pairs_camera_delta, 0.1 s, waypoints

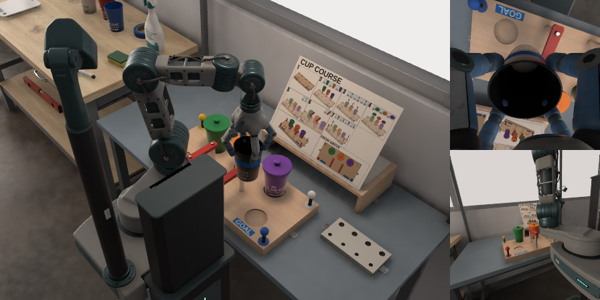R 71 -4 1444, 0 73 68, -25 -66 71, 80, tips 0 -49 157, 49 0 157, 0 49 157, -49 0 157. Base. Camera 1226, 0 -74 -68

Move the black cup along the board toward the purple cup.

position x=+10 y=+30 z=-3 rotation rx=-0.7 ry=-0.9 rz=-0.9 grip=-14 thumb thumb_x=+0 thumb_y=+12 thumb_z=-2 index index_x=-21 index_y=+0 index_z=-5 middle middle_x=+0 middle_y=-21 middle_z=-5 ring ring_x=+21 ring_y=+0 ring_z=-5 | base forward=-1 left=+0 turn_left=+0.0
